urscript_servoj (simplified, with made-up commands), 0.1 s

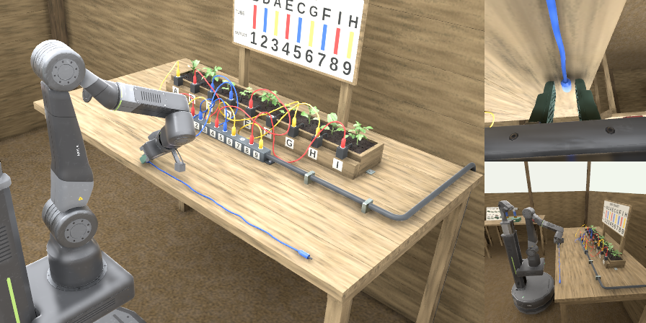R joints 10 10 102 45 81 67, 369 59 17, 0 71 -70, -100 -1 0, 24. Torso joints 187. Base. Camera -504 -1163 866, 63 59 -50, 70 -71 4
servoj([0.1701, 0.1742, 1.7836, 0.7865, 1.4200, 1.1741])
rq_move(200)
set_torso([0.187])
set_base([0.000, 0.000, 0.0000])

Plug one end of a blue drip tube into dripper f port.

rq_move(255)
set_base([0.000, 0.000, -0.0003])
